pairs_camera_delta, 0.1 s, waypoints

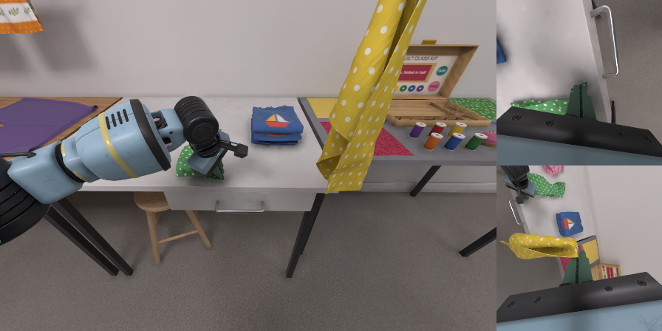R 203 -265 170, -17 4 98, -1 -100 4, 2. L -84 17 547, 8 50 86, -49 77 -40, 2. Base. Head 0 40. Camera 1175, 0 -77 -64

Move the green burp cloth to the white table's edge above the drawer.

R: position x=-1 y=+0 z=+0 rotation rx=+0.1 ry=+0.0 rz=+0.0 grip=-2 | L: position x=+0 y=+0 z=+0 grip=+42 | base forward=+0 left=+0 turn_left=+0.0 | head pan=+0.0 tilt=-0.1
